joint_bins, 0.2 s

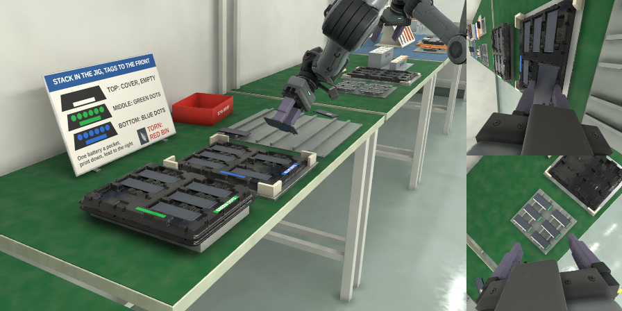R joints -2 0 28 124 2 -94 -2, 427 -459 228, 41 -23 -88, -46 -89 2, 94. L joints 8 57 -61 114 26 -107 32, 310 417 93, 6 72 -70, 3 -70 -72, 37. Torso joints 549. Base. Camera -413 1477 481, 60 -71 -36, -76 -65 1

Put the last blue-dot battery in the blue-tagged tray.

128 128 128 128 128 128 128 255 122 143 132 122 130 138 127 73 128 128 128 128
